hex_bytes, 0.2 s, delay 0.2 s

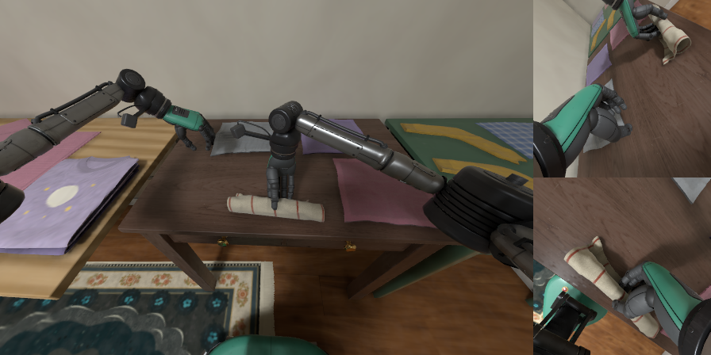R 8 384 284, -3 72 -69, -6 69 72, 18, tips 16 27 125, 21 60 126, 4 59 125, -12 55 122, -28 56 109. L -224 331 474, 1 99 15, -100 2 -8, 29, tips 15 -25 124, 21 -69 126, 4 -69 125, -13 -69 122, -28 -72 109. Base. Head 3 32. Camera 1197, -2 71 70, 100 3 0

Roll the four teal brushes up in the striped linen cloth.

7F38557EC7BD8007FED8E800800800800800800800800800800800800800800800800800800800800800B14800800800800800800800800800800800800800800800800800800800800
